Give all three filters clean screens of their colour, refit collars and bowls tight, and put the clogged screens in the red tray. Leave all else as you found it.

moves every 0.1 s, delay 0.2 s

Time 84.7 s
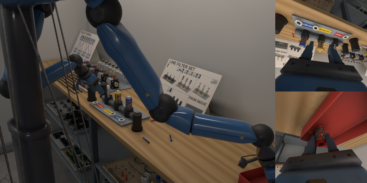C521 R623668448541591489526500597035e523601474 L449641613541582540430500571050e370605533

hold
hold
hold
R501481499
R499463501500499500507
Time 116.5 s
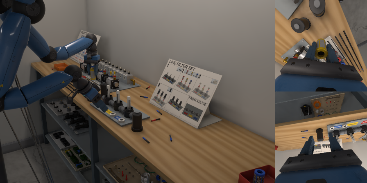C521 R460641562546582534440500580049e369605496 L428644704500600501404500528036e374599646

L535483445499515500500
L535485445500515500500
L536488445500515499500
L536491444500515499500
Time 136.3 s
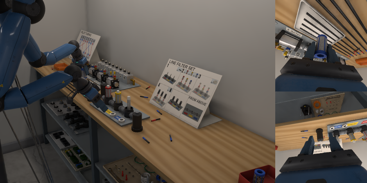C521 R460641562546582534440500580049e369605496 L407653736520591536413500549039e358604646

L536482447500513500500
L535482447500513500500
L536482447499513500500
L536483447499513500500
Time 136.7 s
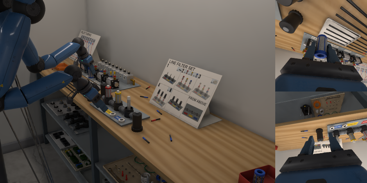C521 R460641562546582534440500580049e369605496 L425643711527591531425500567039e360609633

L536485446499513500500
L536486445499513500500
L537487446499513500500
L537489446500513500500
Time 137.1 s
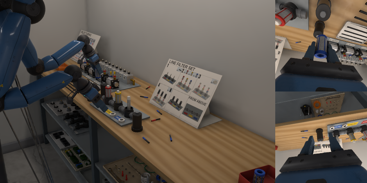C521 R460641562546582534440500580049e369605496 L441636688533591525440500580039e363610626

L537491445500513500500
L536494444499513500500
L536497445499513500500
L536499445500513500500
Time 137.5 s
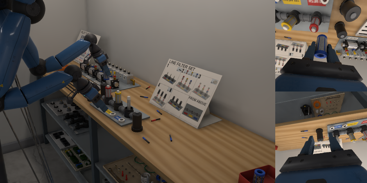C521 R460641562546582534440500580049e369605496 L457632664536591518456500590039e369609622

L536500445500512500500
L536500445499512499500
L536500445499513499500
L535502446500513500500
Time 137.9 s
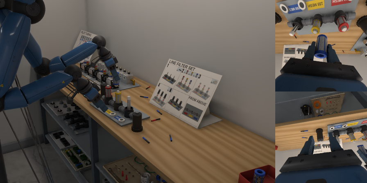C521 R460641562546582534440500580049e369605496 L474632640539591511474500596039e378606616

L533505450500512500500
L524510463499509499500
L515512477499506499500
L507508489500504500500
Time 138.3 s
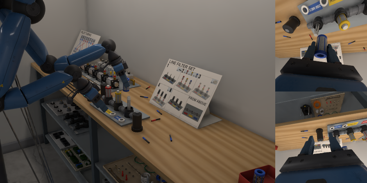C521 R460641562546582534440500580049e369605496 L487634621540591505489500599039e386602612

hold
hold
hold
hold
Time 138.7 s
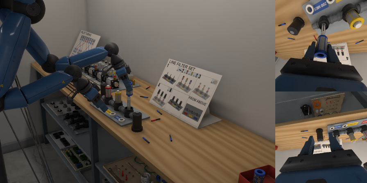C521 R460641562546582534440500580049e369605496 L490637617540591503494500600039e388601610

hold
L500505500
L500509500
L500510500
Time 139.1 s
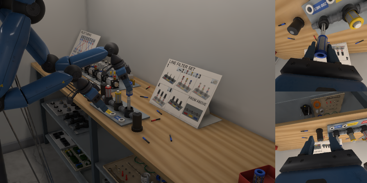C521 R460641562546582534440500580049e369605496 L490637617540591503494500600039e388601610

L499511500
L499522500
L498534500
L497541501
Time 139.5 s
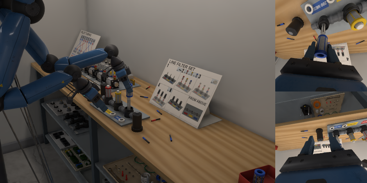C521 R460640562546582534440500580049e369605496 L491640617542591503494500600039e388601610

L501527501
L500522500
L500519500
L500513500
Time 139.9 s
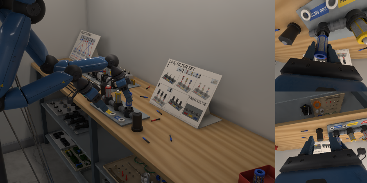C521 R460641562546582534440500580049e369605496 L490654617541591502494501600039e386602610

L501511500
L501507500
hold
hold
